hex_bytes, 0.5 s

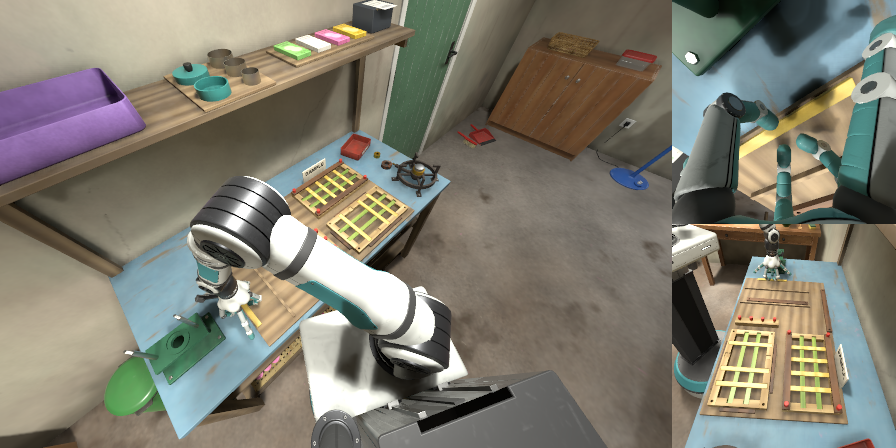R -326 851 251, 0 100 0, 70 0 71, 31, tips 0 -24 133, 113 -36 129, 14 18 132, -14 19 132, -113 -37 129. Base. Camera 880, 0 81 58, 100 0 0

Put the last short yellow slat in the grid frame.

8038098C1800800800CE1800800800800800800800800800800800800800800800800800800
